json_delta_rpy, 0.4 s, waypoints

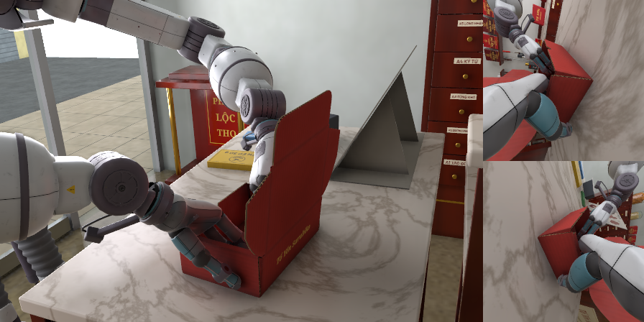R 715 -146 30, 64 -7 -76, 2 100 -7, 5, tips 21 49 153, 30 76 154, 6 72 153. L 747 92 29, 66 -8 -74, 12 99 0, 40, tips 21 -28 154, 29 -89 155, 6 -89 154. Base. Camera 1013 -736 482, -39 85 -36, 92 40 -6

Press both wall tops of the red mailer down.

{"right": {"position": {"x": -0.1, "y": 0.7, "z": -0.5}, "rotation": {"roll": 2.9, "pitch": -6.6, "yaw": -5.5}, "grip": 0.00, "thumb": {"thumb_x": -0.1, "thumb_y": 8.1, "thumb_z": -2.5}, "index": {"index_x": 0.0, "index_y": -2.4, "index_z": -0.7}, "middle": {"middle_x": 0.3, "middle_y": -3.6, "middle_z": -1.4}}, "left": {"position": {"x": 3.2, "y": -0.1, "z": -5.2}, "rotation": {"roll": -1.0, "pitch": -7.4, "yaw": -0.2}, "thumb": {"thumb_x": 0.0, "thumb_y": 0.4, "thumb_z": -0.8}, "index": {"index_x": 0.0, "index_y": -0.5, "index_z": 0.0}, "middle": {"middle_x": 0.0, "middle_y": 0.1, "middle_z": 0.0}}}
